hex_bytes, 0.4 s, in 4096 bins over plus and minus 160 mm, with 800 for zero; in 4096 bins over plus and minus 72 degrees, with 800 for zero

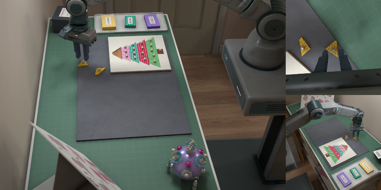R -206 876 1187, 1 100 0, -91 0 42, 25. Camera 924, 2 67 74, 100 -3 0

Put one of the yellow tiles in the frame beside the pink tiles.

7FD7FD8CE7FB7F3800C6A
